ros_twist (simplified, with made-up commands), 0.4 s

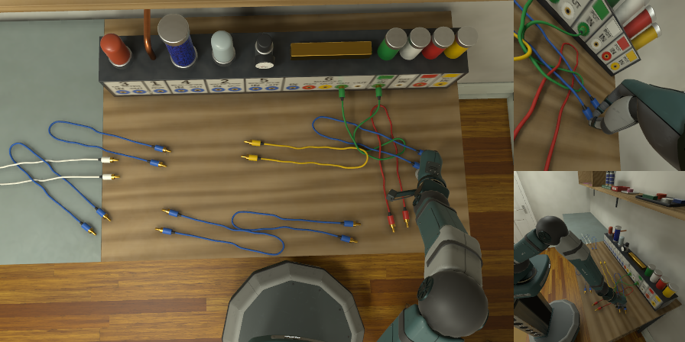R 618 -173 33, 4 -18 -98, 99 -10 5, 0, tips 15 38 124, 16 55 126, 6 44 74. Base. Camera 366 235 1276, 13 2 -99, 19 -98 1

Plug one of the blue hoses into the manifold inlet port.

twist: {linear: {x: -0.002, y: -0.002, z: 0.013}, angular: {x: 0.00, y: 0.00, z: 0.00}}
gripper: {position: 0.013}
thumb: {thumb_x: -0.001, thumb_y: -0.029, thumb_z: 0.000}
index: {index_x: -0.004, index_y: 0.033, index_z: 0.002}
middle: {middle_x: 0.000, middle_y: 0.000, middle_z: 0.000}
cmd_vel: {linear: {x: 0.000, y: 0.000}, angular: {z: 0.000}}
